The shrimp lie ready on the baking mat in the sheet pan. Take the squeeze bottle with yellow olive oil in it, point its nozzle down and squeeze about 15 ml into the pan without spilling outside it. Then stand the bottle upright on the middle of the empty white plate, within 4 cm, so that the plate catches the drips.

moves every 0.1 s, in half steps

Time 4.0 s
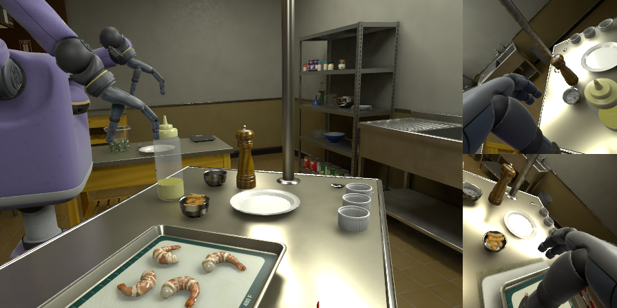C513 R442533437501600500596499528083t517489604i526592607m507592607e372434419 L428512535499600500404499473082t517511604i526408607m507408607e387474604

R497496501 L496498503
Rt500498499i500502499m500502499
Rt500492497i500508496m500508496
R496498503t498486492i500515491m500512493
Rt500483489i500518488m500518488
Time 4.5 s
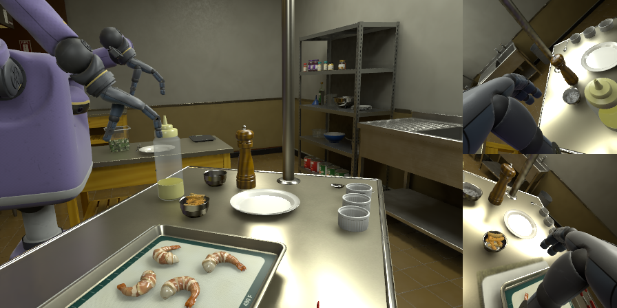C513 R442533437500600500596500528083t516480600i526601602m507601602e372434419 L428512535499600500404499473082t517511604i526408607m507408607e387474604

Rt499486489i500515489m500513490
Rm500509492
Rt499497496i500504496
hold
hold
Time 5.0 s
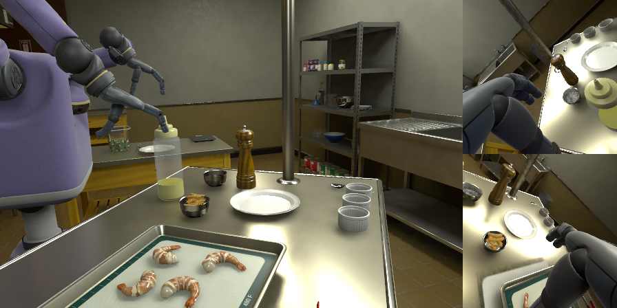C513 R442533437500600500596500528083t515470591i526613592m507613592e372434419 L428512535499600500404499473082t517511604i526408607m507408607e387474604

R497494507504500500500t502499499
R498488514511502501500
R498484523520504501500
R498482532526506501500
R498484537532506502500
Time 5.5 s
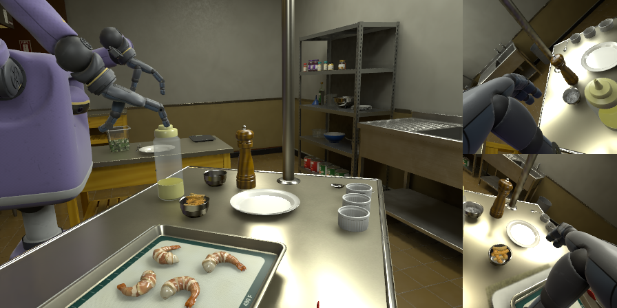C513 R443530443499599517597496525083t517469590i526613592m507613592e371434419 L428512535499600500404499473082t517511604i526408607m507408607e387474604

R498488537534506503500
R496494536536508504500
R496498536536508504500e495540449
R495504533537506502500e496554438
R495508533537506502500e499562437
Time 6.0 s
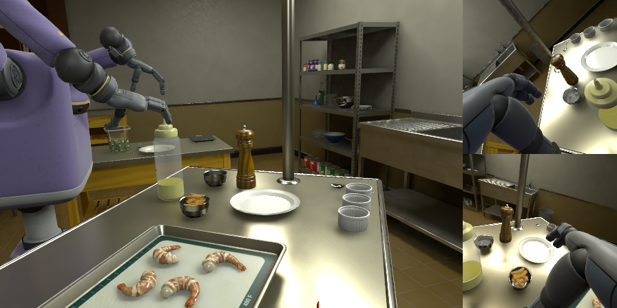C513 R442529452498589546598493517083t517469590i526613592m507613592e370442408 L428512535499600500404499473082t517511604i526408607m507408607e387474604

R495514533537506502500
R495518533537506502500
R496524531536508504500
R496528531538508505500e503602448
R495534533539506503500e505612456
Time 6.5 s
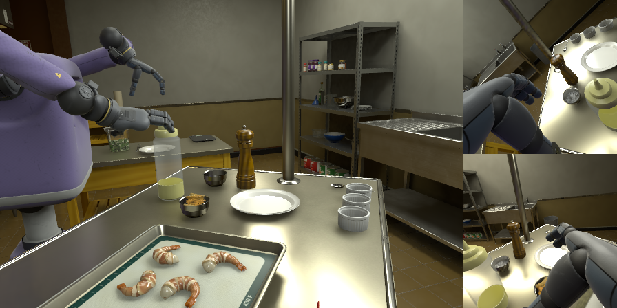C513 R442536462499565576599492507083t517469590i526613592m507613592e370466392 L428512535499600500404499473082t517511604i526408607m507408607e387474604

R496538536537506502500e503616461
R496542540534508503500e511610477
R495548542536508504500e522600491
R497552543536506504500
R497554547535506501500
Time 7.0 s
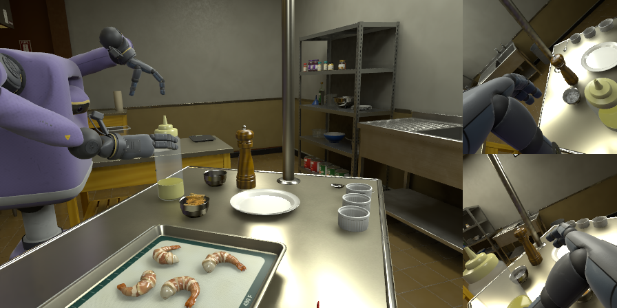C513 R442548473503536593600495499083t517469590i526613592m507613592e374494387 L428512535499600500404499473082t517511604i526408607m507408607e387474604

R498558550537508502500
R501562554536508504500
R501560554532506502500
R497554552528506502500
R498540541523504502500
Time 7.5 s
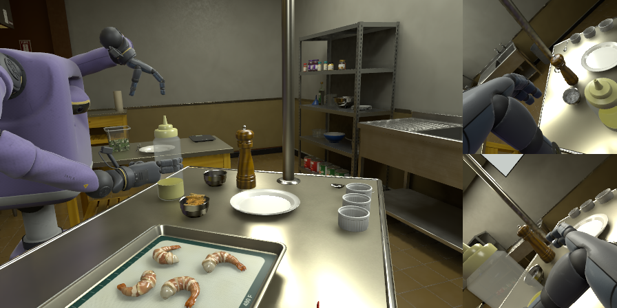C513 R443564487508506600600499492083t517469590i526613592m507613592e381522394 L428512535499600500404499473082t517511604i526408607m507408607e387474604

R499528530515502501500
R500516518508502502500
hold
R497498501
hold
hold
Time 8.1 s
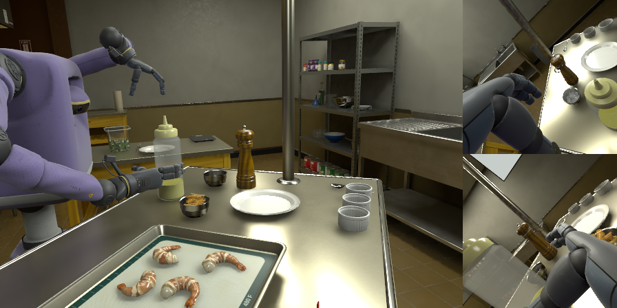C513 R443567490509500600600500491083t517469590i526613592m507613592e382529398 L428512535499600500404499473082t517511604i526408607m507408607e387474604

hold
hold
R496494503
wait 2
R496498503
R497502512
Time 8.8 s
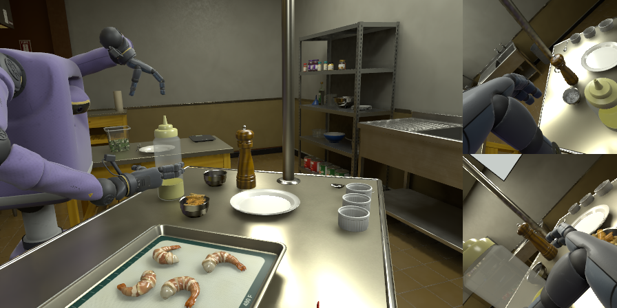C513 R443567491509500600600500491083t517469590i526613592m507613592e382529398 L428512535499600500404499473082t517511604i526408607m507408607e387474604

R499506526
R501510540
R500512551
R502510561501500498500
R503506563
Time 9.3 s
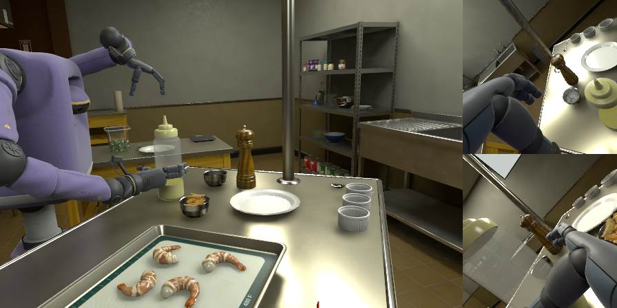C513 R444570503509500600600500491083t517469590i526613592m507613592e384538405 L428512535499600500404499473082t517511604i526408607m507408607e387474604

R502504556
R502500547
R501498536
R500498524
R498498513
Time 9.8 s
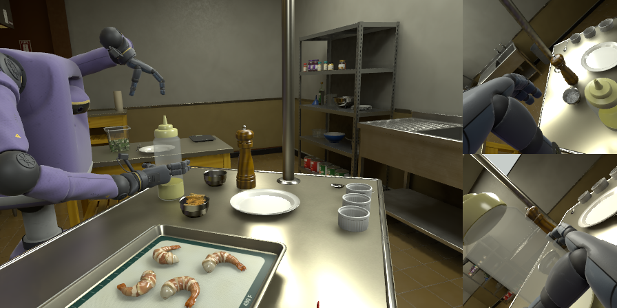C513 R445571513509500600600500491083t517469590i526613592m507613592e385546412 L428512535499600500404499473082t517511604i526408607m507408607e387474604

hold
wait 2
Rt500504503i500495504m500495504
hold
Rt500504503i500495504m500495504
Rt500502502i500495504m500495504
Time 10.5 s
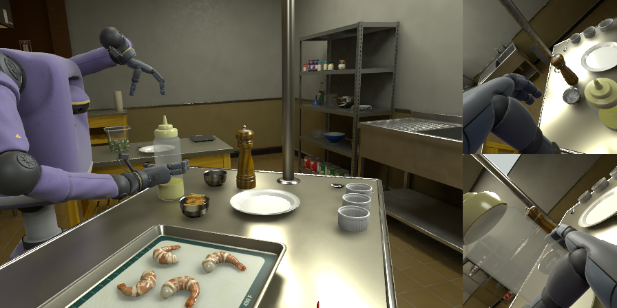C513 R445571513509500600600500491083t517472593i526609595m507609595e385546413 L428512535499600500404499473082t517511604i526408607m507408607e387474604

Rt500501502i500496504m500496504
Rt500500501i500496504m500496504
Rt500497497i500495503m500495503
Ri500494504m500494504
Ri500494504m500494504
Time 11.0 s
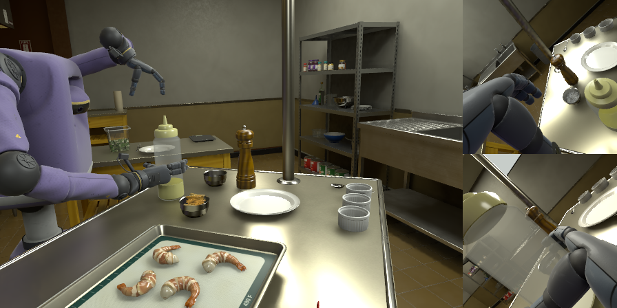C513 R445571513509500600600500491083t517471593i526602601m507602601e385546413 L428512535499600500404499473082t517511604i526408607m507408607e387474604

Ri500495503m500495503
Ri500494503m500494503
Ri500494503m500494503
Ri500499500m500497502
Rt499503502i500498500m500500499
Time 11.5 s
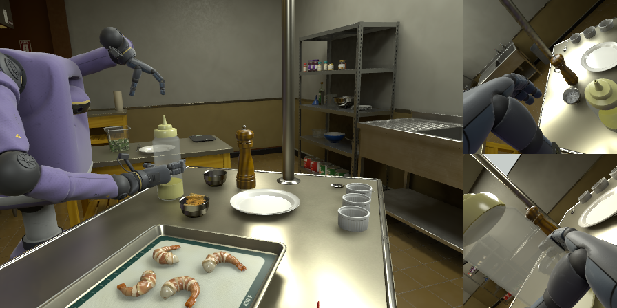C513 R445571513509500600600500491083t517471591i526595605m507595605e385546413 L428512535499600500404499473082t517511604i526408607m507408607e387474604

Rt500507505i500495500m500499499
Rt500512508i500489502m500494501
Rt500511507i500488502
Rt500509504i500490502
Rt500514505i500485501m500492501
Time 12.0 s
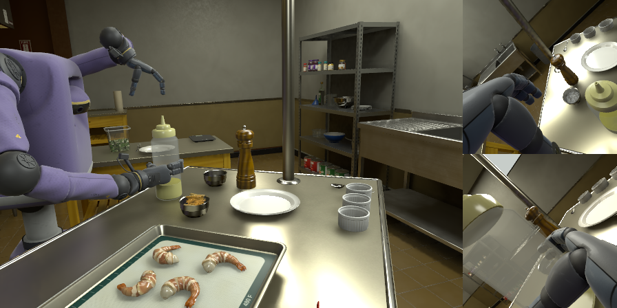C513 R445571513509500600600500491083t517483600i526587606m507587606e385546413 L428512535499600500404499473082t517511604i526408607m507408607e387474604

Rt500514505i500486501m500492501
Rt500513505i500486501m500493501
Rt500512503i500487500m500493500
Rt500511502i500486499m500492500
Ri500485500m500491500
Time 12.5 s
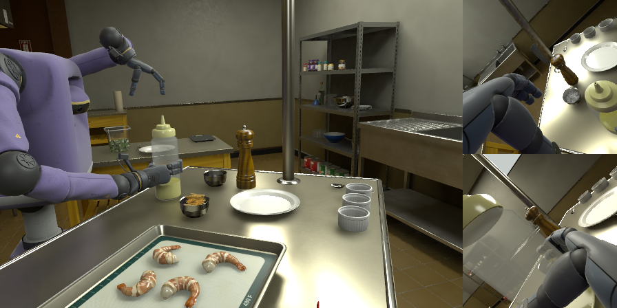C513 R445571513509500600600500491077t518492604i526584607m507584607e385546413 L428512535499600500404499473082t517511604i526408607m507408607e387474604

Rt499508501m500490500
R497486501
R497466501
R499444493500502500500
R499426479500506500500e505462467
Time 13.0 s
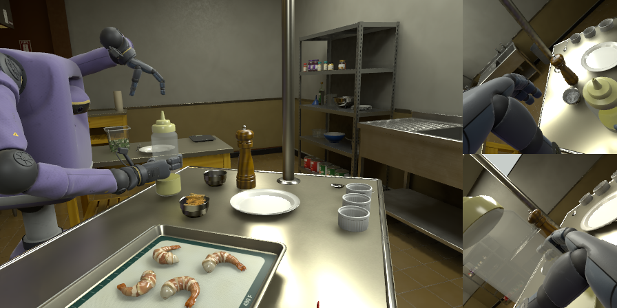C513 R445565512510500600600500490077t517492604i526585607m507585607e385544410 L428512535499600500404499473082t517511604i526408607m507408607e387474604

R500422458497510496500
R503430433496516489500
R507442415497520483500t500506501i500483500
R507452406497522479500
R509458402494522475500
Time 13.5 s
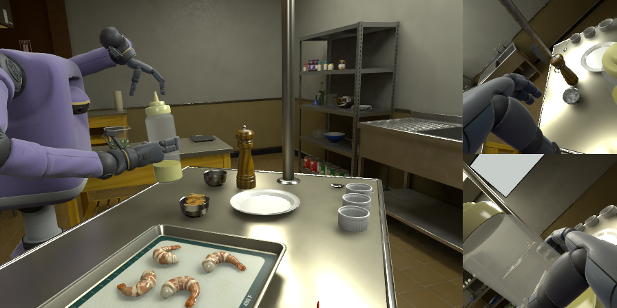C513 R447549496523501597597491477077t516492604i526584607m507584607e382528397 L428512535499600500404499473082t517511604i526408607m507408607e387474604

R509466402491522476500
R510470401491524476500
R511472401491524478500
R511474401491524478500
R511476399490524480500
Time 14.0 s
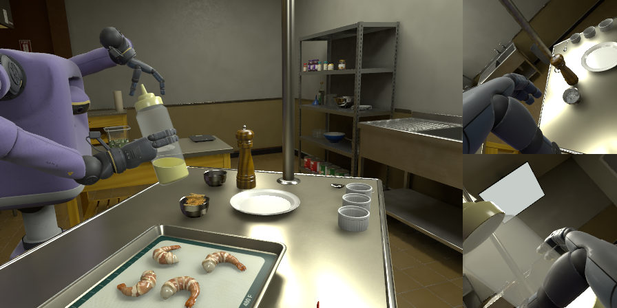C513 R452541465546501589584466457077t517491604i526584607m507584607e377510389 L428512535499600500404499473082t517511604i526408607m507408607e387474604

R510480401489524481500
R512480400489524481500
R512482400487524481500t500506501i500485500
R511482399486526482500
R511482399485526484500
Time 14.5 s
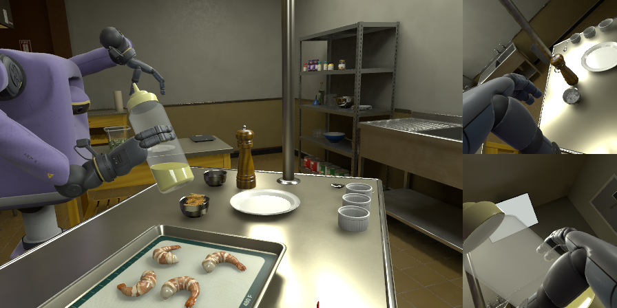C513 R456537440562500578568450446077t517491604i526584607m507584607e376497387 L428512535499600500404499473082t517511604i526408607m507408607e387474604

R511484399484526483500
R510486401484526483500
R508486400483526485500
R508486400482526487500
R508486400480526486500
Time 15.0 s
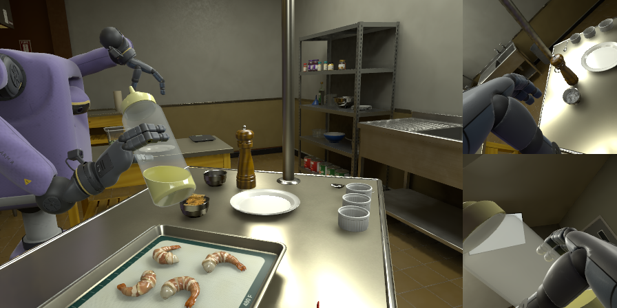C513 R460534409581501559544432441077t518491604i526584607m507584607e375493387 L428512535499600500404499473082t517511604i526408607m507408607e387474604

R508488400480526486500
R507488401479528488500
R504488402477528489500
R503490406477528489500
R502490412476528491500
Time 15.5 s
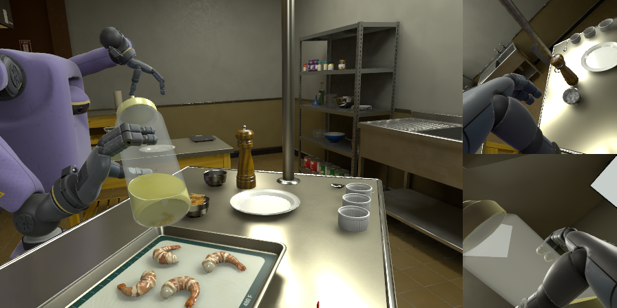C513 R463532381593501537521417449077t518491604i526583607m507583607e375497387 L428512535499600500404499473082t517511604i526408607m507408607e387474604

R501490423477526492500
R499492437481522493500
R497492454485516495500
R498492472490510498500
Rt497507501i500485500
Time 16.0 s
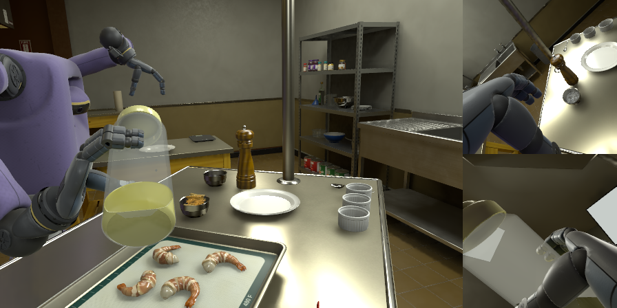C513 R464531365598500521509409459077t518491604i526583607m507583607e375503387 L428512535499600500404499473082t517511604i526408607m507408607e387474604

R497496501498502499500
hold
hold
hold
R495494502
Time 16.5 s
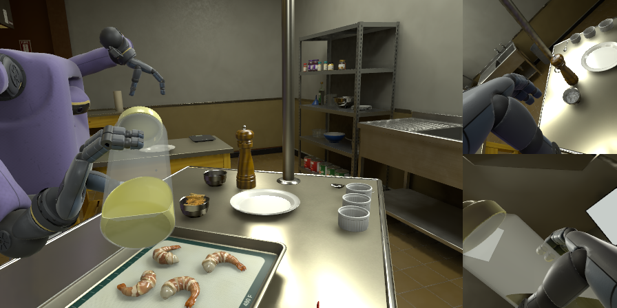C513 R464532364598500519508409460077t518491604i526583607m507583607e375503388 L428512535499600500404499473082t517511604i526408607m507408607e387474604

R494492504
R496494505497500501500
hold
hold
R495494502
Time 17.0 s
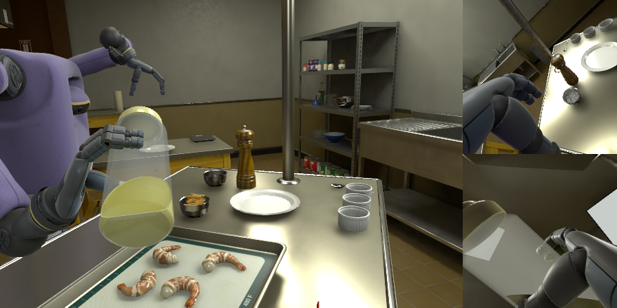C513 R464531364598501519508409460077t518491604i526583607m507583607e375502387 L428512535499600500404499473082t517511604i526408607m507408607e387474604

R496494500
R494494484493506497500
R494492466485514495500
R495492455478520496500
R495492451475524497500
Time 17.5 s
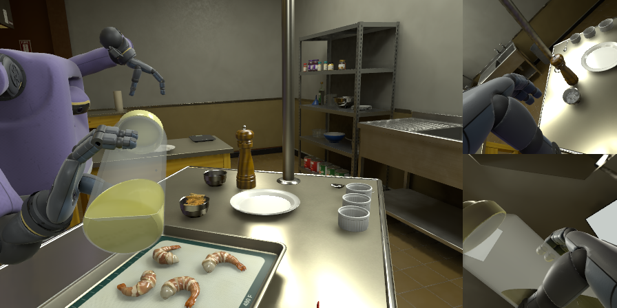C513 R464531359599500512504406466077t518491604i526583607m507583607e375506388 L428512535499600500404499473082t517511604i526408607m507408607e387474604

R491494454472524498500
R490494464471524500500
R489494477471524501500
R488494488470524503500
R487494498470522503500
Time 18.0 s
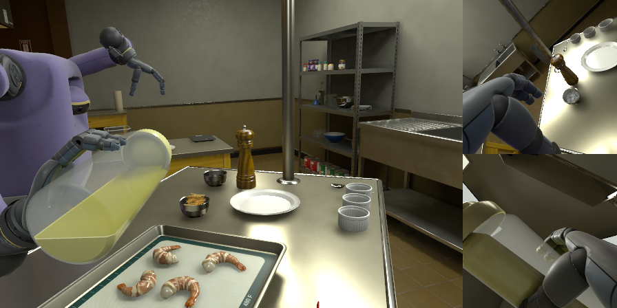C513 R462531348599500490499400492077t518491604i526583607m507583607e376510389 L428512535499600500404499473082t517511604i526408607m507408607e387474604

R487496505471520506500
R488498506470520508500
R489496508468518507500
R491498509467516509500
R491498509468514511500
